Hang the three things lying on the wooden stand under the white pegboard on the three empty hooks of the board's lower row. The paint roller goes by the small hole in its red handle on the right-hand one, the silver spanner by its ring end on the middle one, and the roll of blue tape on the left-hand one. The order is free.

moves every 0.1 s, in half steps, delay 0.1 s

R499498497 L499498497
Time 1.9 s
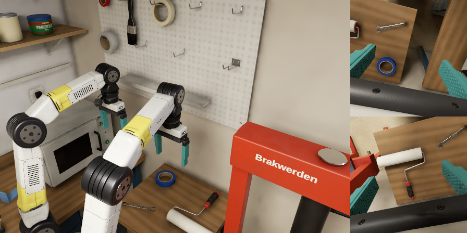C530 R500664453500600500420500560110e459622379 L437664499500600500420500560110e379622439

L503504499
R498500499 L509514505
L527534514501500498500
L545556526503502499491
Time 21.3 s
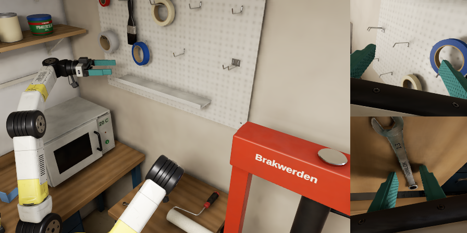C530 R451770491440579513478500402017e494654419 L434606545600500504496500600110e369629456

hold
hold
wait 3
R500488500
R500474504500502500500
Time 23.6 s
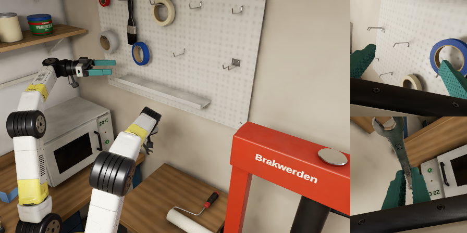C530 R464679514480578560410510457012e460624387 L434606545600500504496500600110e369629457

R515384523506526501500
R515384523507526504500
R518384523509528505500
R519384519510530503500
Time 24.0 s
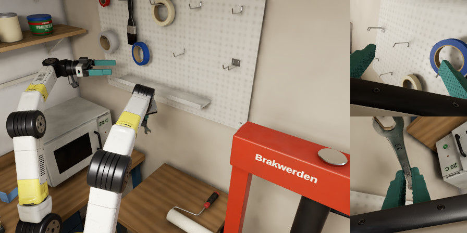C530 R467653520491575566403510477012e458624392 L434606545600500504496500600110e369629456

R519382515513532500500
R522380509518534500500
R530382500523538499500
R534388491529540497500
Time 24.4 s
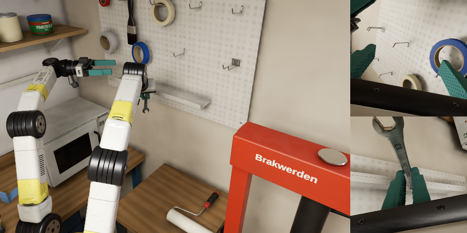C530 R473627524509567574401510503012e454625398 L434606545600500504496500600110e369629456

R536398483532540494500 L500498496
R540408476535540493500
R541422469538540492500
R542430467539536491500
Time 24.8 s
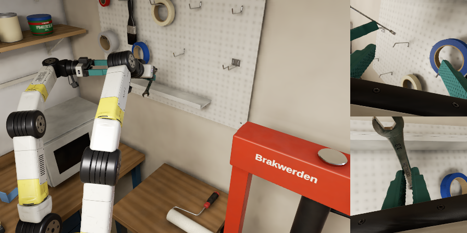C530 R481605520536547581407508536012e450623390 L434606545600500504496500600110e369629457

R546438472540532489500
R549448483537528490500
R543466504524518492500
R532484521511508497500
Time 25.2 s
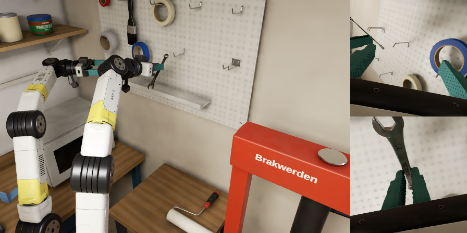C530 R491593516556521580418502557012e448622385 L434606545600500504496500600110e369629457

R523496521504504500500
R512496511
R504496500
hold
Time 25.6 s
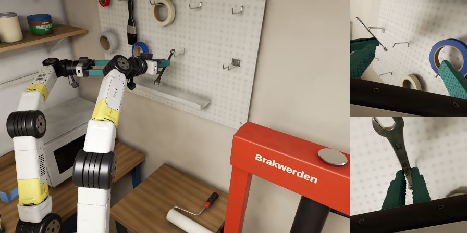C530 R495591521559518579420500560012e449622390 L434606545600500504496500600110e369629457

hold
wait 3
R500500496
hold
R501498494
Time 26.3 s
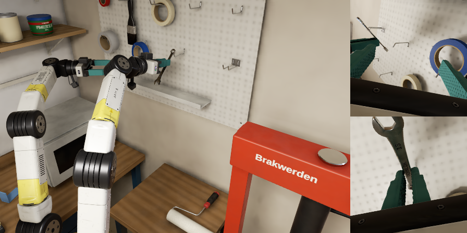C530 R495592521559518579420500560012e449622390 L434606545600500504496500600110e369629457

hold
hold
R500500500
R500500504
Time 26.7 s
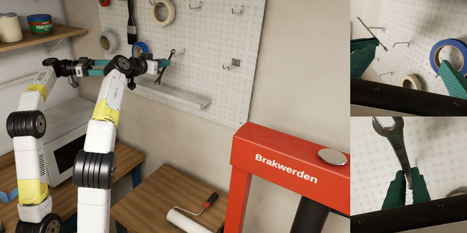C530 R495592520559518579420500560012e449622390 L434606545600500504496500600110e369629457

R497502510
R497504514
R498504517
R499504515502500501500
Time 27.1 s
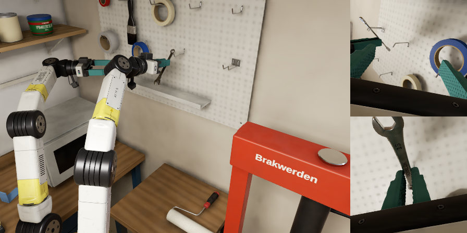C530 R495593524559518579420500560012e448623394 L434606545600500504496500600110e369629457

R502508510
R505510503
R508512502504500497500
R508512502505500496500
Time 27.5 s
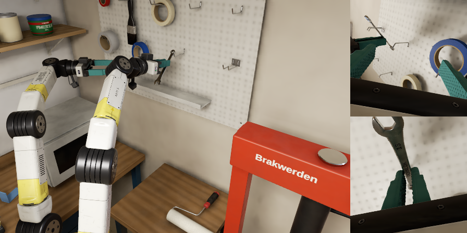C530 R495595527559518579420500560012e448623394 L434606545600500504496500600110e369629457

R507510504508500493500
R505510503514500491500
R505512503514500489500
R505512503514500489500
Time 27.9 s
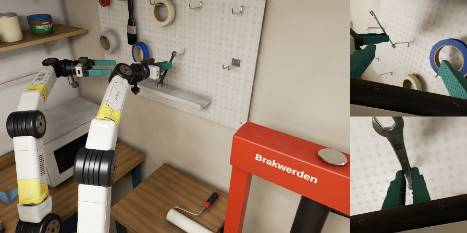C530 R497598529560508580420500560012e448623391 L434606545600500504496500600110e369629457

R505510503514500489500
R505510503514500489500
R506510505514500489500
R508510506517500489500
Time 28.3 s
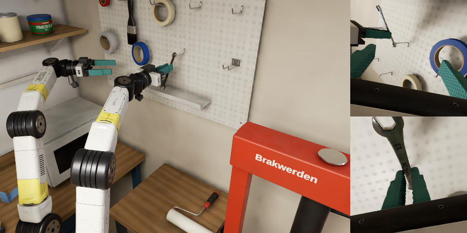C530 R498600530560496580420500560012e448622390 L434606545600500504496500600110e369629457

R510508507517500489500
R510504507518500487500
R511502510518500487500
R511502510518500487500
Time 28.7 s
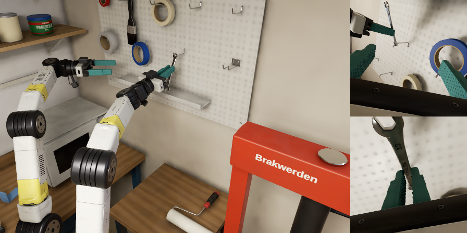C530 R500603533558478578420500560012e448623393 L434606545600500504496500600110e369629457

R509504509518500487500
R509504509518500487500e498510535
R511504510518500487500
R511502510517498489500
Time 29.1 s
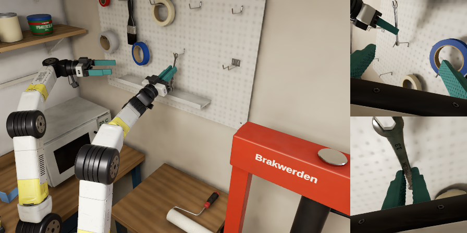C530 R502604536555463574420500560012e448625400 L434606545600500504496500600110e369629457

R514502512516500490500
R514502512514500489500
R511504513514500489500
R511504510514500489500
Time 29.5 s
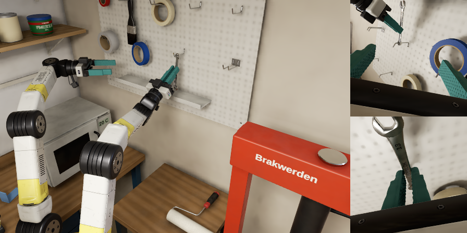C530 R505605540552450570420500559012e450628408 L434606545600500504496500600110e369629456

R508502506511500492500
R505502503505500496500
hold
R502498496
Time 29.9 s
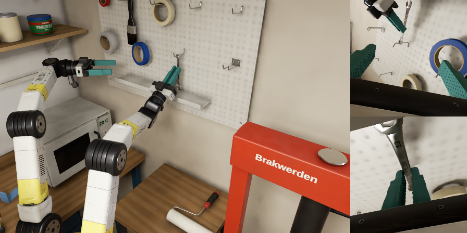C530 R506606542549443566420500559012e450630412 L434606545600500504496500600110e369629456

hold
hold
R500500496502500501523
hold
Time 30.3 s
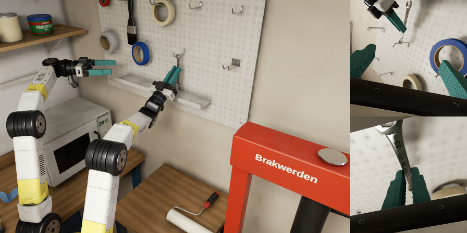C530 R506606542549443566420500559012e450630413 L434606545600500504496500600110e369629457

R500500496500500500500
hold
hold
hold
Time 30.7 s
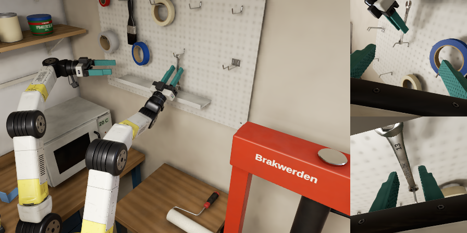C530 R506606542549443566420500559035e450630413 L434606545600500504496500600110e369629457

hold
R497498489
R491500482
R482504470
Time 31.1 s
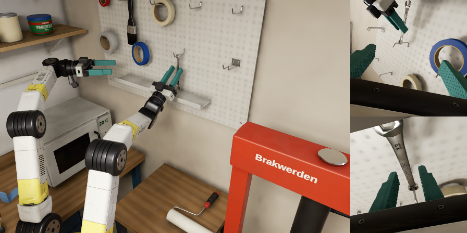C530 R505606541549443566420500559035e450630411 L434606545600500504496500600110e369629457

R474506459
R471508456
R473508457
R481506468
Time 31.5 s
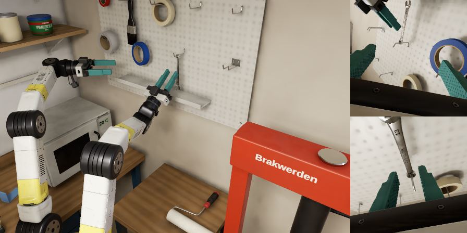C530 R499608532549443566419500559035e449626403 L434606545600500504496500600110e369629457

R490502481
R497500489
R499498493
hold
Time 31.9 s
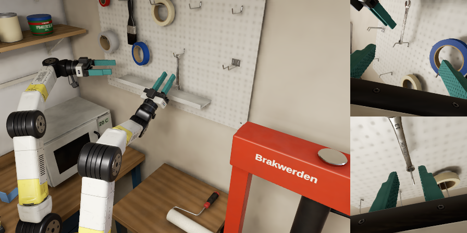C530 R498609530549443566420500559035e449625401 L434606545600500504496500600110e369629457

hold
R501512494496500503500
R501530489490500506500
R493560483479500510500
R483590480469502513500
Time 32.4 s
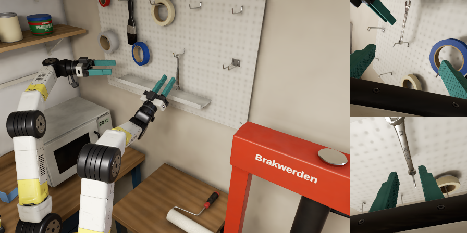C530 R497617529551451571420502559035e449624396 L434606545600500504496500600110e369629457

R479610480462504512500
R482622482458504512503
R495626484455504513500
R509624482455506513504e492496489
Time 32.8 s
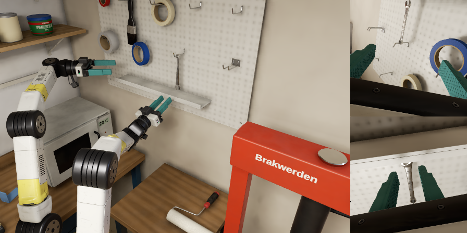C530 R494643525557480580421513559038e449622389 L434606545600500504496500600110e369629457

R524624479457508514500
R534622477456510515500
R548620473456512520500
R551616470456512524503
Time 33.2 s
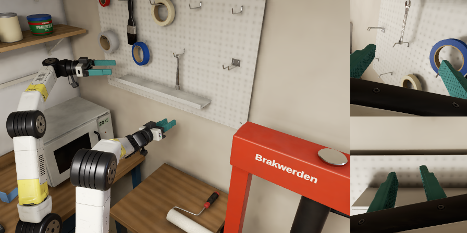C530 R501671520563514577423524559039e448622390 L434606545600500504496500600110e369629457

R552610464457512527500
R550606456458514530500
R545602451458514533500
R540600449461512536503e527510525
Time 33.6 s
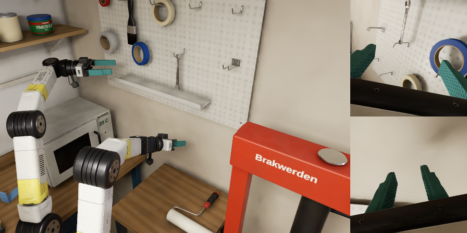C530 R512695512562551560423526559042e450623394 L434606545600500504496500600110e369629457

R537600442462512539500e542514524
R533602436464512540500
R530604434468508540500
R532602433474506538500
